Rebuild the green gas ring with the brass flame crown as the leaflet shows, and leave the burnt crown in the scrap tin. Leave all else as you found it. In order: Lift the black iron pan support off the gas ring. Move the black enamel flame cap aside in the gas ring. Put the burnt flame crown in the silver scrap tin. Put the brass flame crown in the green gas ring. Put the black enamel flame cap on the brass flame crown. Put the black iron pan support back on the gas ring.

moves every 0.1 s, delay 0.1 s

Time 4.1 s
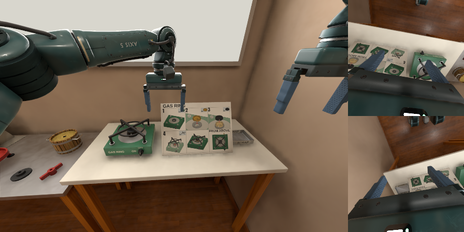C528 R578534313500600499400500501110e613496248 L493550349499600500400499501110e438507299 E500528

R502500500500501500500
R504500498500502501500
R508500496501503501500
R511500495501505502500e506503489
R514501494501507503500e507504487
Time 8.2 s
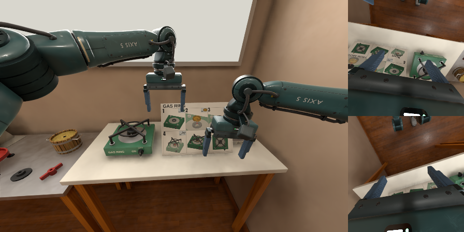C528 R541577320494600497400494502110e610527286 L493550349499600500400499501110e438507299 E500528

R500500502502499497500
R500500501501499498500
hold
hold
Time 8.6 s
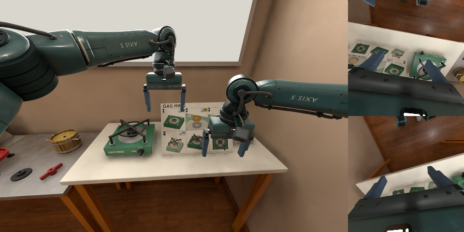C528 R541577320500600500400500501110e608524287 L493550349499600500400499501110e438507299 E500528

hold
B502501500
B508503500
B517508500
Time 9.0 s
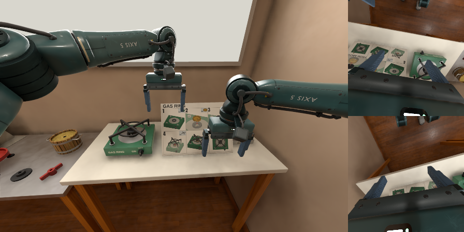C528 R541577321500600500400500501110e608524287 L493550349499600500400499501110e438507299 E500528

B528513500
B539518500
B547521500
B553524500
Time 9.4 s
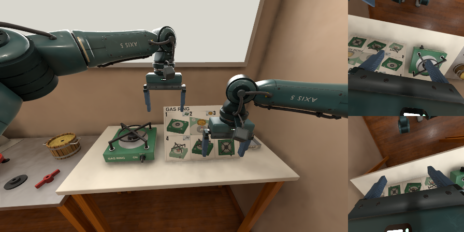C528 R541577321500600500400500501110e609524285 L493549349499600500400499501110e439507297 E500528

B558526501
B561527501
B562528500
B561528500
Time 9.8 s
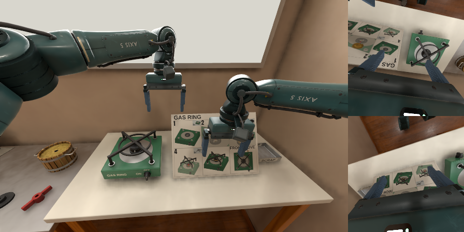C528 R541577320500600500400500501110e609524283 L493550349499600500400499501110e440507296 E500528

B558526500
B554524500
B547521500
B539518500
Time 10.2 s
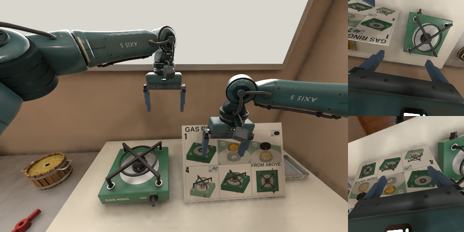C528 R541577320500600500400500501110e609524284 L493550349499600500400499501110e439507296 E500528

B530513500
B520509500
B509504500
hold
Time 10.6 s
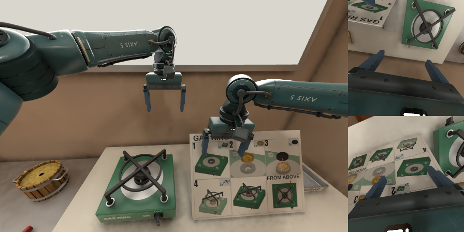C528 R541577320500600500400500501110e608524286 L493550349499600499400499501110e438507298 E500528

hold
hold
hold
hold
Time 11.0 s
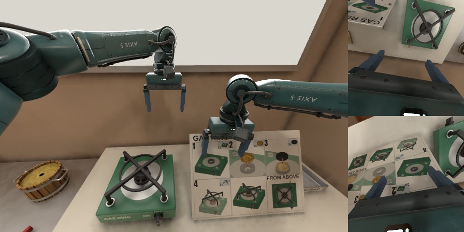C528 R541577321500600500400500501110e608524287 L493550349499600500400499501110e438507300 E500528

hold
E500501
E495512
E486532
E479549
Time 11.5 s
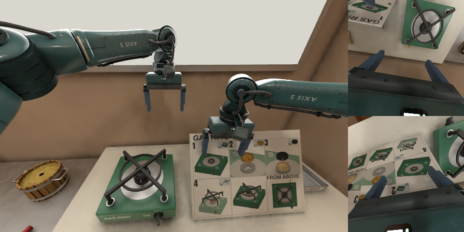C528 R540577321500600500400500500110e608524287 L492549349499600500400499500110e438507299 E500528

E480548
hold
hold
hold
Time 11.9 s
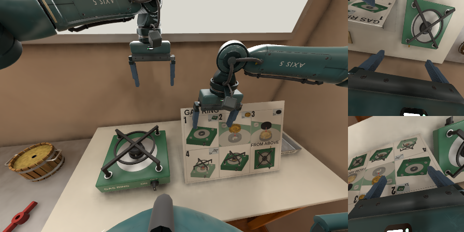C539 R533573324500600500400500493110e603520296 L483545349499600500400499493110e433503295 E495539

hold
hold
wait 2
L498505498500500500460
L494511494501500499460
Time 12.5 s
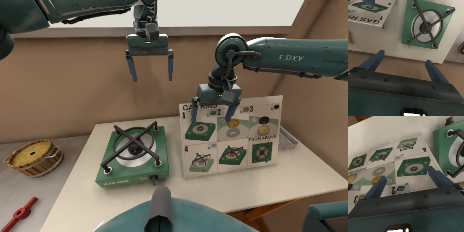C540 R533573325500600500400500492110e602519297 L482545349499600500400499492110e432502295 E495540

L488520488500499499460
L484528483500498499463
L481536479500498500500
L478539477500498500500
